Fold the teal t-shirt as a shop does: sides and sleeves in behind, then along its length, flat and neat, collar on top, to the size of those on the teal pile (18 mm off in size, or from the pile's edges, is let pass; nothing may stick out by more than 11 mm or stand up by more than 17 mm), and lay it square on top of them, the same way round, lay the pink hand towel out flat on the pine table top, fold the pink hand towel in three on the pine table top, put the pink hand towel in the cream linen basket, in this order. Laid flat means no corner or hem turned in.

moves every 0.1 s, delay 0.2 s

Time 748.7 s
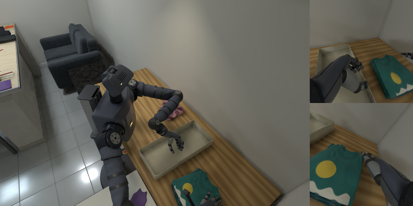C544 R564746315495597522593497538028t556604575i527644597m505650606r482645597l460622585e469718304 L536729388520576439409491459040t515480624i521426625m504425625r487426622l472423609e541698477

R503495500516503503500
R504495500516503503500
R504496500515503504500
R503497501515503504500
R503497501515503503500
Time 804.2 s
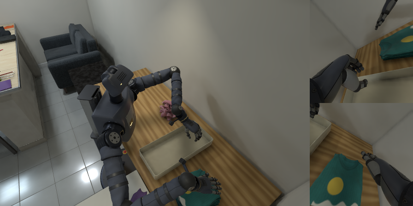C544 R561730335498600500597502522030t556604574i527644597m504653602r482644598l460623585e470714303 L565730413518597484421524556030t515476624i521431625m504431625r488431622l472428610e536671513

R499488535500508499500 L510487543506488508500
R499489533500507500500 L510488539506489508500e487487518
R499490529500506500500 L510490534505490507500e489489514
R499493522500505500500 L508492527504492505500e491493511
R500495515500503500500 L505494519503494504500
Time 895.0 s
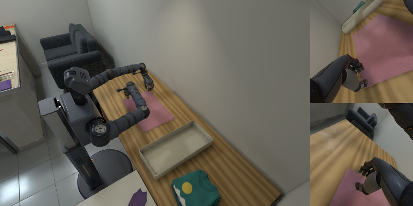C544 R437759544500600500455500589030t515525624i521569626m504569625r488570622l473571609e481712450 L483759572500600500440500580029t515476624i521432625m504431625r488431622l472429609e403707558

R499516500 L500516500e505504498
R499510499 L500510500
hold
hold
Ri500499499
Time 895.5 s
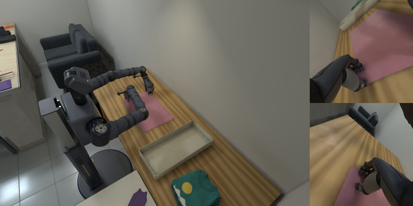C544 R436768545500600500455500589030t515525624i521569626m504569625r488570622l473571609e480716450 L484768572500600500440500580029t515476624i521432625m504431625r488431622l472429609e405710556

hold
Ri500499500
R500501500 L500501500
R500502500t499500500 L500502500
R500503500
Ri500501500 L500502500t499500500i500499500
R500503500m500500501 L500503500
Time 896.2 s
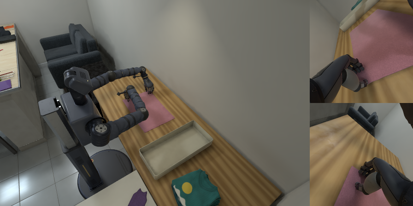C544 R436768544500600500455500589029t515525624i521568625m504569625r488570622l473571609e480716450 L484768572500600500440500580029t515476624i521432625m504431625r488431622l472429609e405710556

hold
R501504500 Lt500499500
L500503500
Li500499501
Rm500501500 Lm499500501
hold
hold
Rt500500501i500501501 L500504501i500498500
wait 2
Rt500506500i500494500m500495500r500494500l500495500 L500504501500500501500t500495500i500504500m501505500r500505500l500505500
Rt500507499i500493499
Rt500507499i500492499m500495500r500494500l500495500 Lt500495500i500505500m500505500r500505500l500505500
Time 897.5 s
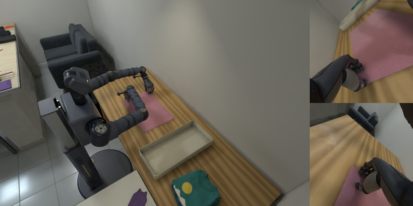C544 R436768544500600501455500589028t515525625i521568626m504569625r488570622l473571609e479717450 L484768572501600500440500580028t515475624i521432625m503432625r488431622l472429609e405710556

R500504500t500507499i500493499m500495500r500494500l500495500 Lt500495500i500505500m500505500r500505500l500506500
R500503501t500505500i500495500m500495500r500494500l500495500 Li500505500m500505500r500505500l500506500
Rt500506500i500495500m500495500r500494499l500495500 Lt500495500i500506500m500505500r500505500l500506500
R501504501t501501500i500494500m500495500r500494499l500495500 Lt500494500i500507500m500506500r500505500l500506500
Ri500493499m500495500r500494500l500495500 Lt500493499i500507499r500505500l500506500
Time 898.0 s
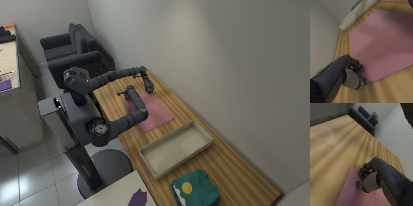C544 R436768544501600500455500589016t514530625i521560626m504561625r488560622l472563609e479717450 L484768572500600500441500580017t515470625i521437626m504438626r488439622l472438610e405710556

Ri500492499m500495500l500495500 Lt500492499i500509499m500506499r500505500l500506500
Rt500501499i500492499m500495500r500495500l500495500 Lt500492499i500503499m500506499r500506500l501506500
Ri500493499m500495500r500495500l500495500 Lm500506500r500506500l501506500
Ri499492498m500494500r500495500l500495500 Lt500493500m500505500r500506500
Rm500494500l501495500 Lt500493500m500506500
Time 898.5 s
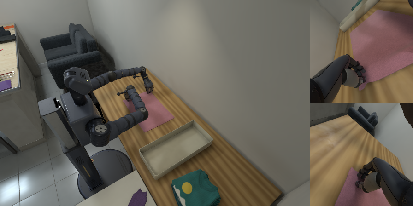C544 R436768545500600501455500589011t515529625i522555626m504555626r488552622l472556609e479717451 L484768572500600500441501580006t515464625i521442627m504445625r488446622l472447610e405710556

Rt501504499i500498499m500499499 Lt501490497i500507498m500503498
R500504499t502518495i499492497m500497498 Lt503475490i499516495m501507497
Rt504532488i498485493m501494496l500499500 Lt505463480i498522491m501510494
R500504500t505538482i498482491m501491495 L500503500t505465479i498520491m501511495r500501500
Rm501490495 Lm501510495
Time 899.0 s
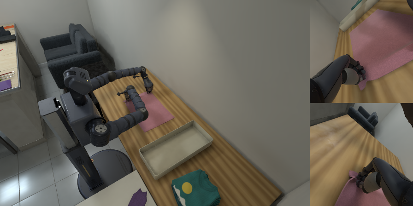C544 R436768544501600501455500589000t514533624i521545624m504549625r488547622l473549609e479717450 L484768572500600500440500580000t515456624i521447625m504451625r488452622l473451610e405710556

Rt506534482i497483490m501489494 L500503501t505479486i496514493m502507496
R500504500 Lt505484489
Rm502488495 Li498513493
Rt507532483 L500502501m500501500
L500503501
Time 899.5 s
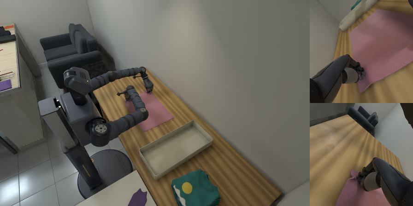C544 R436768544501600501455500589000t513541622i521545624m502549625r488547622l472549609e479717450 L484769572500600500440500580000t514439616i521454622m505460620r488453622l473451610e405711556

Rm502488494
L500503501
hold
R500504500 L500504501
Rm500488493
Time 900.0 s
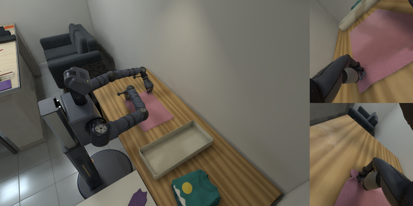C544 R436768545501600501455499589000t514543622i522546624m505548626r488547622l472549609e479717450 L484769572500600500440500580000t514439616i521454622m505460620r488454622l473451610e405711556

hold
hold
R501504500
R501505500
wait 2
L500499501t504489493i499508496m500498501r499497500l499498500
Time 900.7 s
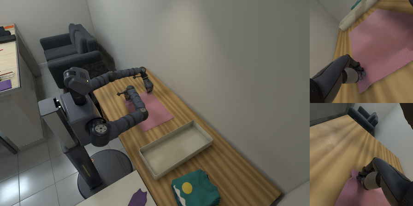C544 R436768545500600501455499589000t513545621i522546624m503546625r488547622l472549609e479717450 L484769572500600500440500580000t514439616i521454622m505460620r488454622l473451610e405711556

L500494501t502509503i500494501m499487504r499489501l497488501
L500491501t501530508i501478504m499470506r499479501l497477501
L500491500t501538509i499474503m499464507r500477501l501474499
L500493500500501500500i500477503m499467507r501485499
L499496501499501500500t501537510i500477504r501491499
L499498501499501499500t500537510i501477506m499473509r500494499
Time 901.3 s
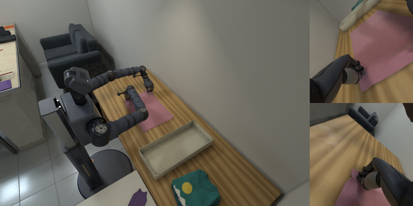C544 R436768545500600501455500589000t513545621i522546624m503546625r488547622l472549609e479717451 L483766572500600500440500580000t515440614i522449621m505455616r487434623l470430611e404709556

L498500501499501499500t499537510i502477507m499473511l500499500
L498501501499502500500t499537509
L499502501499502500500t498538509i502476507m498473512r500499500
L499501500499501499500t497532505i500485502m499482506
L498501501499501499500t499513501i498495500m500495501
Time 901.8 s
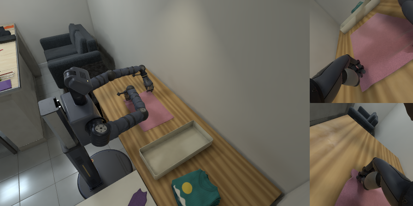C544 R436768545500600501455500589000t513545621i522546624m503546625r488547622l472549609e479717450 L482764573501600499443502582000t516452617i524438625m504443619r487424622l472421609e404709557

L498501501t500506501
L499501500499501500500t501502501i498500499
L499503501t501500501
L500504501
L500505500t501499501i499500499
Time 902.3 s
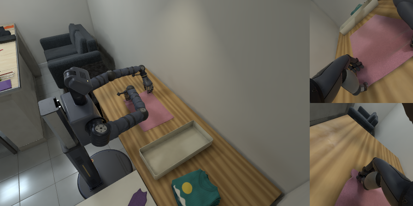C544 R436768545500600501455500589000t513545621i522546624m503546625r488547622l472549609e479717450 L482765573502600497444504583045t513484623i522423627m503424626r487423622l472421609e404710557

L501505500m501500500
hold
hold
hold
hold
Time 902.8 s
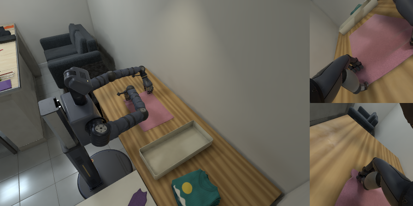C544 R436768545500600501455500589000t513545621i522546624m503546625r488547622l472549609e479717450 L482767573502600497445504583044t515483624i521424625m504424626r487423622l472421609e405711556

hold
L501501501
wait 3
L502500497499500499500
L503500495498500499500
L502502497498500499500
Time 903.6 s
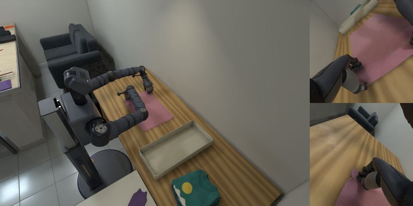C544 R436768545500600501455500589000t513545621i522546624m503546625r488547622l472549609e479717450 L482767573502600497444504583044t515483624i521424625m504424626r487423622l472421609e405711556

L501503499
hold
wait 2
L501503500
L501504500
L500505500
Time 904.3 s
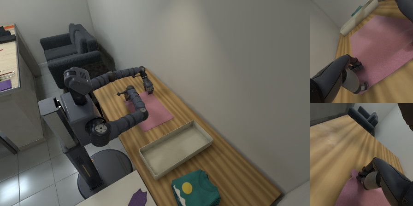C544 R436768545500600501455500589000t513545621i522546624m503546625r488547622l472549609e479717450 L483767571504600495445506583044t515483624i521423625m504424626r487423622l472421609e405711556

L500505500
hold
Lt501499501
L500505500
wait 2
Lt500495500i500504500m500505500r500504500l500505500
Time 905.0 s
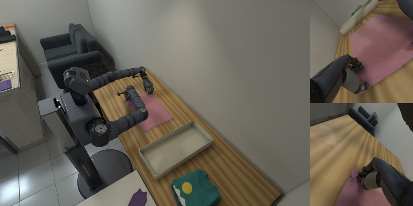C544 R436768545501600501455500589000t513545621i522546624m503546625r488547622l472549609e479717450 L483768571504600495444506583044t515483625i521423625m504424626r487423622l472421609e405712555

Lt500494500i500505500r500505500l500506500
Lm500506500r500505500l500506500
L501505500t500494500i500505500m500506500r500505500l500505500
Lt500494500i500505500m500506500r500505500l500505500
Lt500494499i500505500m500506499r500505500l500505500
Lt500493499i500505500m500506499r500505500l500505500
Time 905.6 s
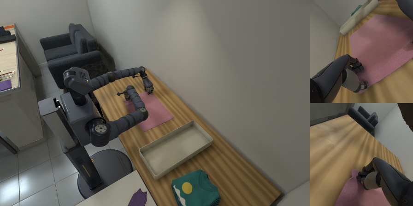C544 R436768545501600501455500589000t513545621i522546624m503546625r488547622l472549609e479717450 L483768571503600495444506583035t515480625i521429625m504431626r487429622l472428609e405712555

L500504499t500493500i500505500m500505500r500505500l500505500
L500504499i500505500m500504500r500505500l500505500
Lt501495500i500505500m500505500r500505500l500505500
L500505500t501493500i500505500m500505500r500505500l501505500
Li500505500m500505500r500505500l501505500
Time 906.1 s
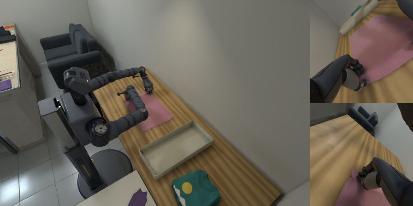C544 R436768545501600501455500589000t513545621i522546624m503546625r488547622l472549609e479717450 L483768571504600495444506583021t514474625i521437625m504439625r487437622l472436609e405712556

Lt501493500i500505500m500505500r500505500l500505500
Lt500493500i500506500m500505500r500505500l500505500
Lt500492500i500506500m500506500r500506500l500505500
Lt500492499i500506499m500506499r500506500l500505500
Lt501497499i500506499m500507499r500506500l500505500
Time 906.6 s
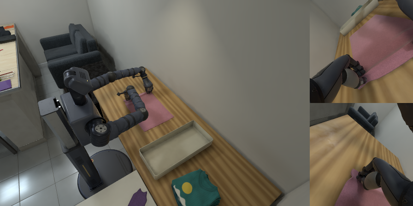C544 R436768545501600501455500589000t513545621i522546624m503546625r488547622l472549609e479717450 L483768571504600495444506583008t515467625i521444626m504445626r487445622l472444609e405712555

Lt501488496m500503498l500504500
L500505500t503473490i499512495m500506496
L500505501t505459481i498518491m501509494
Lt506456477i498521489m501511494
hold
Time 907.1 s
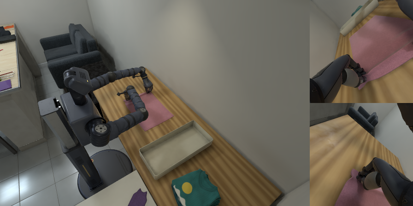C544 R436768545500600501455499589000t513545621i522546624m503546625r488547622l472549609e479717450 L483768571504600495445506583001t515465625i521449626m504449626r487453622l472451609e405712555

hold
Lm501512494
L500505500
hold
hold
L500506500
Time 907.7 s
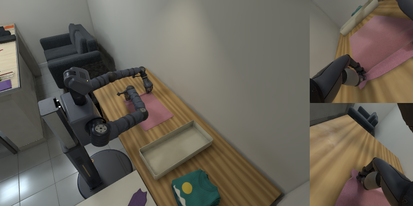C544 R436768545501600501455500589000t513545621i522546624m503546625r488547622l472549609e479717450 L483768571504600495445507583000t516462625i522448626m508448626r487453622l472451609e405712555

hold
hold
L500505500
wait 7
L500506500
hold
hold
R501501500 L500502500500500501500
R501496499 L500499500
R501490499499499500500 L500493499501499501500
R501484498 L500487498
R500481496 L501484497501498500500
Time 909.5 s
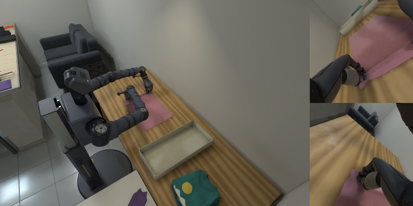C544 R436767544501600500455500589000t513545621i522546624m503546625r488547622l472549609e480716450 L483767571503600495444506583000t516462625i522448626m508448626r487453622l472451609e405711555

R501480495500499501500 L502483496501498501500
R503481495 L503484496501499501500
R504482494501499501500t506525486i497484491m502493495r500502500l500501500e509485496 L503486495502499502500
R504483492502499501500i498486492m502495495r500504500l500504500e513479492 L503487493503499502500
R505482489502499502500t507528484i497484491m501493494 L505486491503499502500
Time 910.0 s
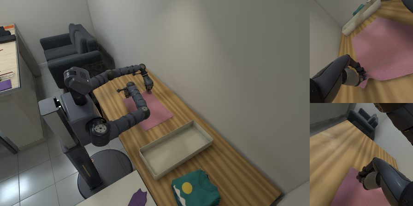C544 R437757542500600500453500588000t513545621i522546624m503546625r488547622l472549609e482712449 L484759569501600498442503581000t516462625i522448626m508448626r487453622l472451609e403708558

R506483486502499502500t505522489i498486493m499494495 L506487489503499502500
R508485485503499501500t503513494i499490496m498496498 L507489487503500502500
R509487485503499502500t502504497i500495498m498498499 L507491487503500502500
R509489485502498502500t501495501i501499500m499501501 L508492487503499502500
R509493484503499502500t501493501i501500500m500502501 L508494488503499503500
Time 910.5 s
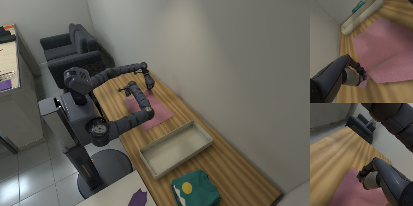C544 R441748536497600505452494587000t513546621i521550625m504549625r488551622l472553609e490706443 L487752564497600504441495580000t516462625i522448626m508448626r487453622l472451609e403704558

R509494484504500502500i500501500 L508496488504500503500e510490496
R510495483504500502500 L508498486504500503500
R510496482504500503500 L508497486505500503500
R510498483504500503500i500503501m500499499 L508498487505500503500
R509498485503500502500 L507498488504500503500
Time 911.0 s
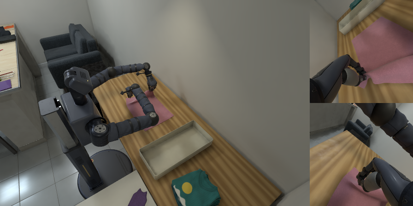C544 R446743526492599513451485586000t513539622i522547625m503551626r488551622l472553609e498708429 L491749557491599512441485579000t516462625i522448626m508448626r487453622l472451609e408700556

R507499488502499501500 L505500490503500502500
R505500492502499501500t502506498i500499499m501498499 L504500493502500501500
R503500496501500501500t504520492i499491496m501494497 L502500497
Rt504524489i499489494m501493496
Rt503515494i499495497m500496498
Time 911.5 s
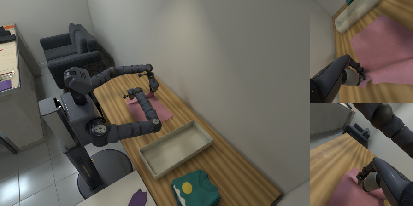C544 R450743520490598517451480585000t513540621i522547625m504550625r488551622l472553609e501710421 L494749552487598517441479578000t516462625i522448626m508449626r487453622l472451609e411698554

Rt502504499i499502501m500498500
Rt501494502i499508503m501500500
Rm501500500
hold
L500499499500500501500
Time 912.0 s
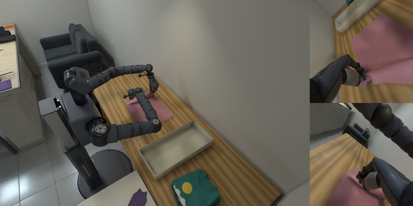C544 R450743520490598517451480585000t513542621i523550625m504550625r488551622l472553609e502710421 L494749552488598516441479578000t516462625i522448626m508449626r487453622l472451609e411698553

Rt501505499i499496499m500498499
Rt503519492i498488495m500494497 L500500499
Rt505531483i498482490m501490494
Rt504523488i498486493m501492496
Rt503512494i499492496m500495497
